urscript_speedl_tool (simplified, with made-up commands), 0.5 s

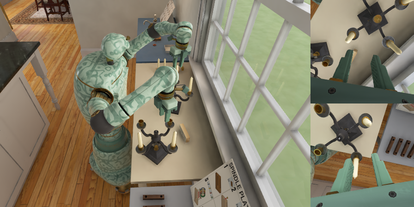R 42 631 606, 0 100 0, 49 0 -87, 34. L 130 613 992, -8 100 5, 87 4 49, 34. Base. Camera 1023, 0 68 74, 100 0 0

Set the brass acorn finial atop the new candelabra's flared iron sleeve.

right: speedl(in_tool([0.000, 0.000, 0.000, 0.00, 0.00, 0.00]), a=5)
right: rq_move(177)
left: speedl(in_tool([0.000, 0.000, 0.000, 0.00, 0.00, 0.00]), a=5)
left: rq_move(177)
set_base([-0.032, 0.230, 0.222])
